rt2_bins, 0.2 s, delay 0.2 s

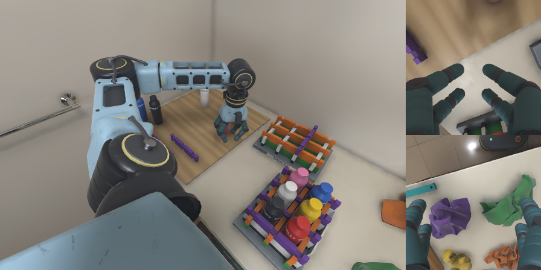R 379 -285 1163, 0 0 -100, 0 100 0, 112, tips 19 -66 131, 19 66 131, -19 66 131, -19 -66 131. L 384 428 1003, -3 1 -100, 96 -27 -3, 22, tips 19 19 131, 19 -19 131, -19 -19 131, -19 19 131. Base. Head 62 45. Camera 91 73 1454, 33 62 -71, 88 -47 0

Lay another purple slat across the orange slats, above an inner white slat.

0 128 128 128 128 128 128 0 128 128 128 128 128 128 128 128 128 128 128 128 102 142 121 128 127 155 206 128 128 128 128 128 128 128 128 128 128 128 128 128 128 128 128 128
